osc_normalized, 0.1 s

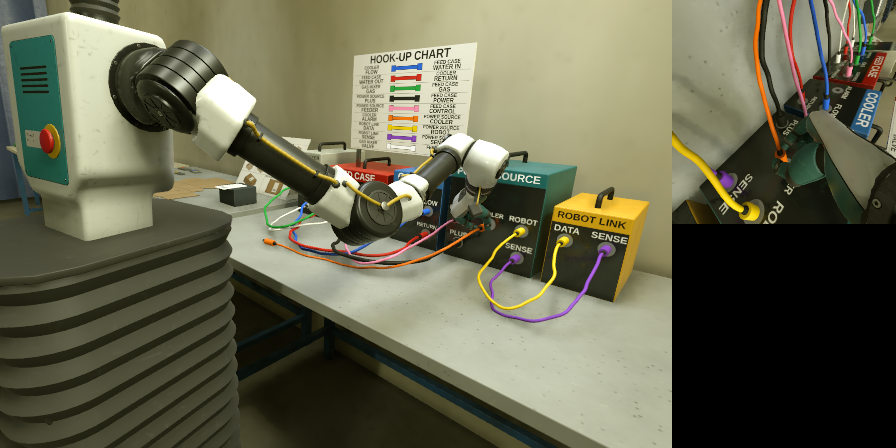R 630 -494 117, 64 -40 -66, 22 91 -34, 4, tips 16 33 124, 16 60 125, 7 45 62, -10 43 56, -22 42 50. Base. Camera -341 -666 377, 82 50 -28, 53 -85 3

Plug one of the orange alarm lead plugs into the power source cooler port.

[0.029, -0.006, 0.003, 0.000, 0.000, 0.000, 1.00, 0.000, 0.000, 0.000, 0.000, 0.000, 0.000, 0.000, 0.000, 0.000, 0.000, 0.000, 0.000, 0.000, 0.000, 0.000, 0.000, 0.000, 0.000]
